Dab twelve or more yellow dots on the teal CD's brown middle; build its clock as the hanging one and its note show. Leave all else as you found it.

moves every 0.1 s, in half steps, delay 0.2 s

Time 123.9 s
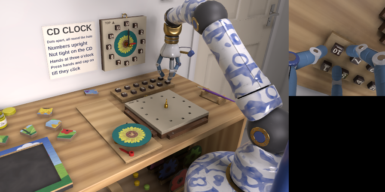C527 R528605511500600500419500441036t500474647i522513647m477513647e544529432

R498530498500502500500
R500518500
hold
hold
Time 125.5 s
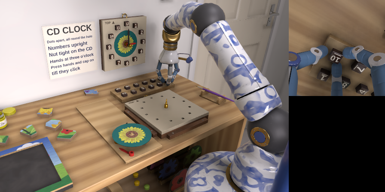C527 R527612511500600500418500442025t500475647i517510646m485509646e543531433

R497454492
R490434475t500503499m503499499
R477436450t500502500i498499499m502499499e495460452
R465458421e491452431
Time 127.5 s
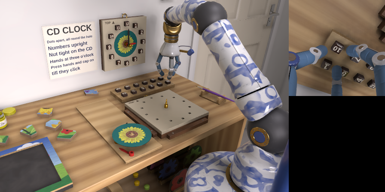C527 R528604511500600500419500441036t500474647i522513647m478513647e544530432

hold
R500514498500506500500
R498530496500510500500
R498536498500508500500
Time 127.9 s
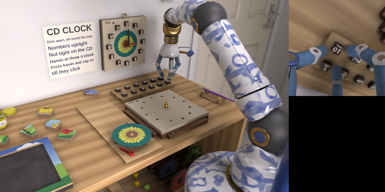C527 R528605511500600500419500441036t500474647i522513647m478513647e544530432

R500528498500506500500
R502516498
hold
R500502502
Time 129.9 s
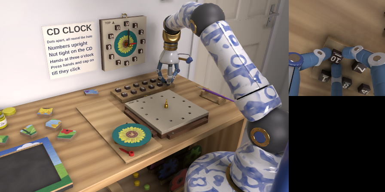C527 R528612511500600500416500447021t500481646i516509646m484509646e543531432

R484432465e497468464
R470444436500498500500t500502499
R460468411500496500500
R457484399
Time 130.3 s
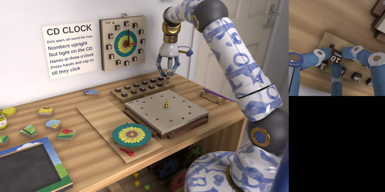C527 R526601507500600500416500446021t500481646i516509646m484509646e543526428

R455492395498496500500
R453496394
R453496394498496500500
R455494397
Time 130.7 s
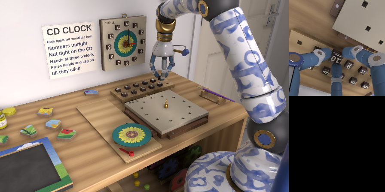C527 R517597488499600501417500444021t500482645i516509646m484509646e544516412

R455496397498496498500
R455496399
R459498407498498500500
R466504419e511490465
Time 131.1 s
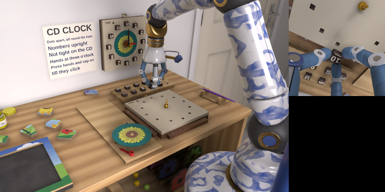C527 R508596466500600501418500443021t500482645i516509646m484509646e548509399

R474512438498498500500
R484520465
R495526488i496499498m505499498
R498520498
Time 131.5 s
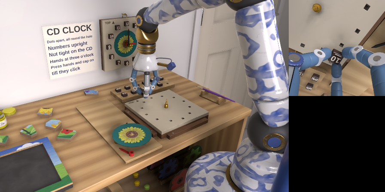C527 R500597449500600501419500441021t500482645i516509646m484509646e551506391

R500508500
hold
Ri495500499
hold
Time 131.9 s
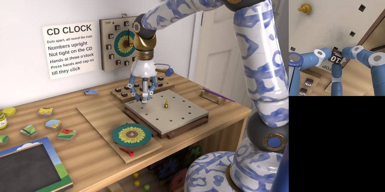C527 R499601447500600500419500441021t500482645i517509645m484509646e550507391

R498504502500502500500
R498508502502502502500i495499498
R496510504502502502500
R498510502502502502500
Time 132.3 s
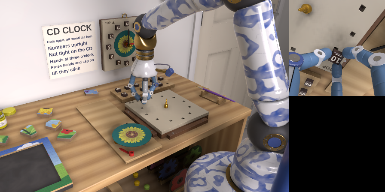C527 R499601448500600500419500442021t500482645i516509646m484509646e549507391

R496512502502502500500
R498510502502502500500
R498510502
R500512502
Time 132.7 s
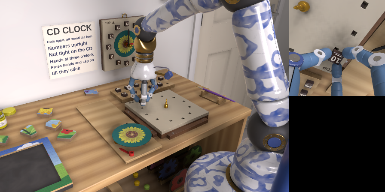C527 R499603448499600501418500443021t500482645i516509646m484509646e549507392

R500512500
R500510500m504499498
R500510500
R500510500
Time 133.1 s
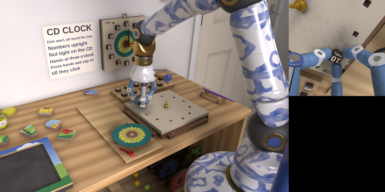C527 R498606448499600502418500443021t500482645i516509646m484509646e547508392

R500510500m505499499
R502510500
R502508500
R500500500i496499499
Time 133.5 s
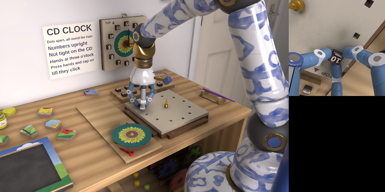C527 R498608448499600502418500443021t500482645i516509646m484509646e546508392

hold
Rm505499498
hold
hold
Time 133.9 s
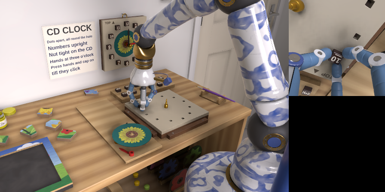C527 R498608448499600502418500443021t500482645i516509646m484509646e546508393

hold
hold
Ri498500499m502500499
Rt500499500i501500500m499500500
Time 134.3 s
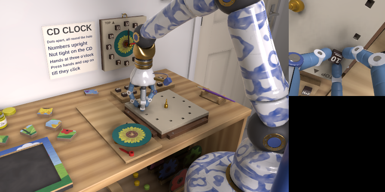C527 R498608448499600502418500443021t500482645i516509646m484509646e546508393

hold
Rt500498500i502501500m499501500
Rt500497500i502502500m498502500
Rt500496500i503502500m497502500
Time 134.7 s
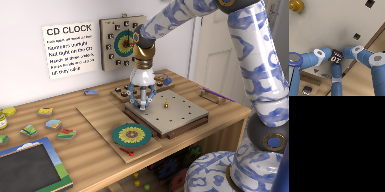C527 R498608448499600502418500443023t500481645i517509646m483509646e546508393

Ri504503500m496503500
Rm497502500
Ri504502501m499501500
hold
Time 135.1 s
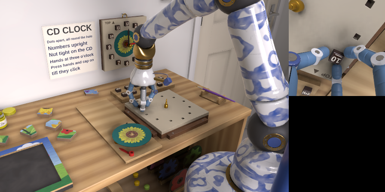C527 R498608448499600502418500443029t500477645i519511645m480511646e546508392

hold
hold
R500488500
R500468502
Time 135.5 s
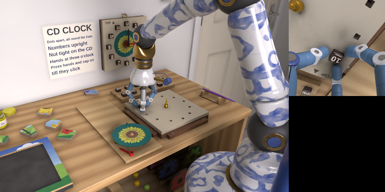C527 R498608448499600502418500443032t500477645i521512645m479512646e546508393

R507452519t500499500i500500501m499501500
R517446545t500498501
R527460574m498501500
R533480595t500498501m499500501
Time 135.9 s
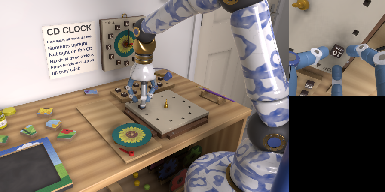C527 R499603450499600502418500443033t500477645i523513646m479512646e548507392

R539496607498498500500
R541502607
R540504609
R539504607500498500500
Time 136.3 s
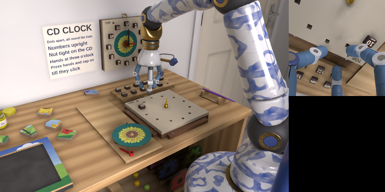C527 R505597468499600501418500443035t500474646i522513647m478513647e546510400

R537504603i500501500
R537504599e487546567
R532508584
R523518566502500498500
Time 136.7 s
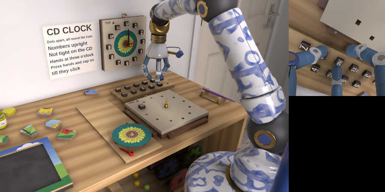C527 R514598490499600499419499442035t500474646i522513647m478513647e542518415

R515526541
R507532519
R502524502
hold
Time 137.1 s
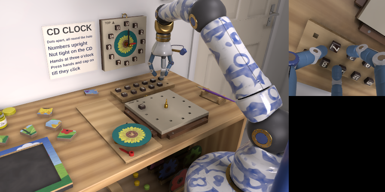C527 R519602504500600499419500442036t500474646i522513647m478513647e541527426

hold
hold
R500502500i500499500
R496510500
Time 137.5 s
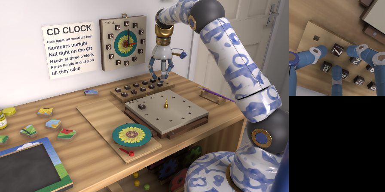C527 R519605504500600500419500442036t500474646i522513647m478513647e540527427

R494518500
R494522500
R496524500
R498524500
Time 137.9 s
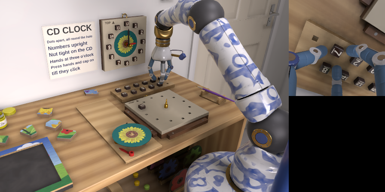C527 R518607504500600500419500442035t500474646i522513647m478513647e540528427

R500520500
R500510500
hold
hold
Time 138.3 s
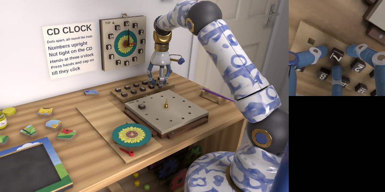C527 R518611504500600500419500442035t500474646i522512647m478513647e539529428

Rt500505500i495498500m505498500
Rt500510500
Rt500505500i495498500m505497500
Rt500505500i495498500m505497500
